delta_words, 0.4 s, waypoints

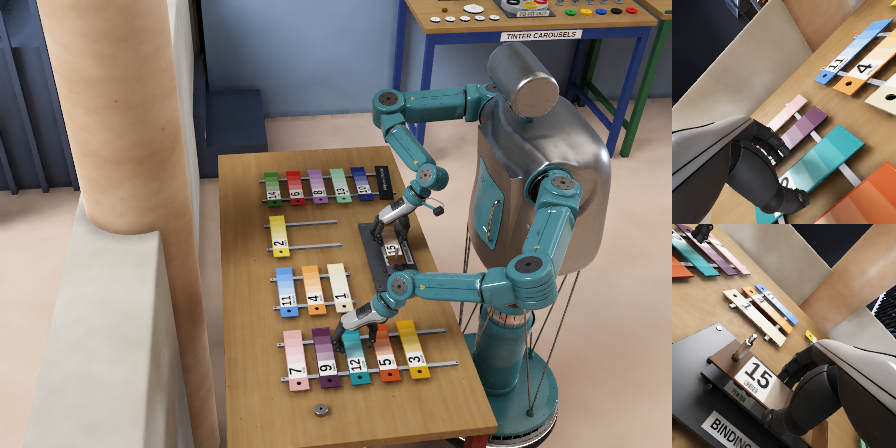R 184 1271 1579, 0 100 0, -99 0 -15, 40, tips 15 19 124, 21 73 125, 5 74 125. L 79 1290 1201, 0 100 -1, 99 0 14, 51, tips 15 -14 125, 21 -80 125, 4 -80 125. Base. Camera 1333, 2 61 79, 100 -2 0

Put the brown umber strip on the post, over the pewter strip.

R down 31 tipaway 0 close 15t501516497i500490498m500495499 L down 1 close 1t500500500i500499500m500500500 B500500500
